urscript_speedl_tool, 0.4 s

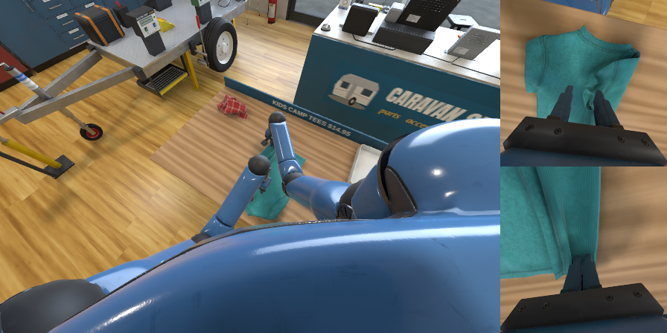R 136 787 562, 7 99 11, -85 0 53, 7. L 34 716 271, 1 100 3, -85 -1 53, 40. Base. Head -18 62. Camera 807, 0 88 47, 100 0 0

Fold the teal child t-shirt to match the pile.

speedl(in_tool([0.000, 0.024, 0.004, 0.00, 0.00, 0.00]), a=5) # right
rq_move(233) # right
speedl(in_tool([0.000, 0.000, 0.000, 0.00, 0.00, 0.00]), a=5) # left
rq_move(147) # left
set_base([0.000, 0.000, 0.000])
set_head([0.00, 0.00])
